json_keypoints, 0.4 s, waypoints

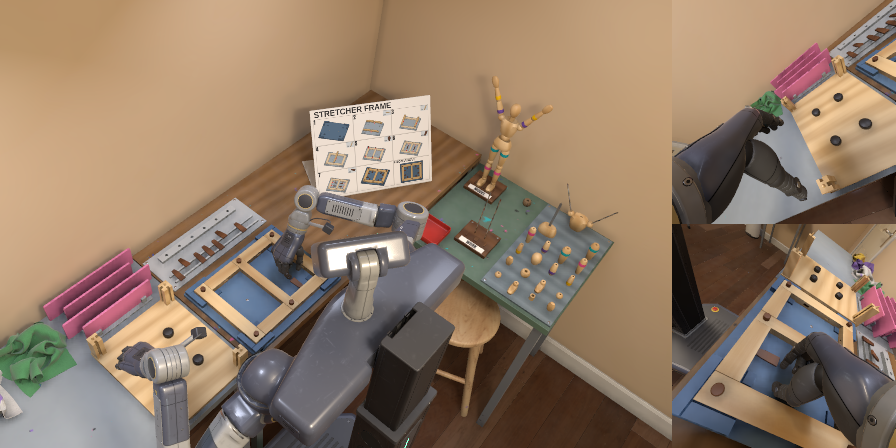R 393 -221 20, -16 -8 -98, 0 100 -8, 12, tips 15 28 124, 15 66 126, 6 43 74, -10 41 66, -22 39 60. L 348 321 203, 0 0 -100, -100 0 0, 96, tips 15 12 123, 21 -106 124, 4 -106 125, -13 -107 122, -28 -104 102. Base. Camera -335 658 1571, 37 -54 -76, -76 -64 9
{"right": {"points": [412.4, -210.6, 137.6, 393.1, -236.5, 21.0, 393.1, -204.7, 18.3], "thumb": [14.7, 27.7, 124.4], "index": [15.1, 66.1, 125.6], "middle": [6.2, 43.2, 74.2], "ring": [-10.2, 40.5, 65.7], "little": [-21.6, 39.3, 59.6]}, "left": {"points": [348.0, 321.0, 322.8, 289.6, 320.8, 202.9, 405.6, 320.8, 202.6], "thumb": [15.0, 12.0, 123.1], "index": [21.1, -105.7, 124.2], "middle": [4.0, -106.2, 125.3], "ring": [-12.5, -106.9, 121.5], "little": [-28.1, -104.4, 102.2]}, "base": [0.0, 0.0, 0.000]}

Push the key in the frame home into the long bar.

{"right": {"points": [395.9, -210.4, 135.8, 376.3, -237.1, 19.4, 376.3, -205.1, 16.5], "thumb": [14.5, 27.5, 124.4], "index": [14.9, 65.9, 125.5], "middle": [6.5, 43.4, 73.9], "ring": [-10.2, 40.6, 65.8], "little": [-21.4, 39.3, 59.6]}, "left": {"points": [348.1, 321.0, 322.8, 289.7, 320.7, 203.0, 405.7, 320.8, 202.6]}, "base": [0.1, 0.0, 0.000]}
